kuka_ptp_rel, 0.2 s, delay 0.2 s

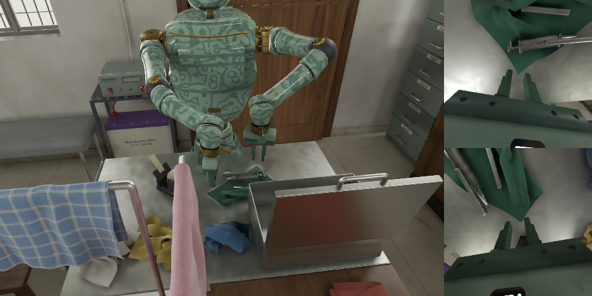R joints 86 -4 -84 42 107 -102 -7, 601 -10 61, 1 -1 -100, 100 -9 1, 27. L joints 110 32 -124 103 113 -71 71, 480 163 61, 1 0 -100, -28 -96 0, 24. Torso joints 292. Base. Camera 1381 25 769, -81 0 -59, 3 100 -3

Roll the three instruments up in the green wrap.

R: PTP_REL {A1 -1.22, A2 -0.88, A3 -0.10, A4 -2.15, A5 -1.44, A6 1.84, A7 -1.91}
L: PTP_REL {A1 -1.74, A2 -0.48, A3 -0.22, A4 -1.07, A5 -1.60, A6 1.08, A7 -0.18}
